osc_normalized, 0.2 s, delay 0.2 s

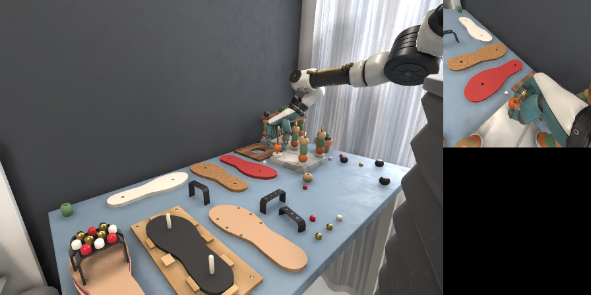R 423 -555 66, -7 30 -95, 100 2 -6, 18, tips 15 21 125, 15 64 126, 7 45 62, -10 42 56, -22 42 51. Base. Camera 219 235 346, 45 -83 -33, -88 -46 -4

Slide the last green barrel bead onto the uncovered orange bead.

[-0.004, -0.001, 0.230, 0.005, -0.001, -0.014, 0.25, 0.000, 0.009, 0.000, 0.000, 0.012, 0.000, -0.006, -0.005, 0.031, 0.000, 0.001, 0.022, 0.000, -0.005, 0.017, 0.000, 0.000, 0.000]
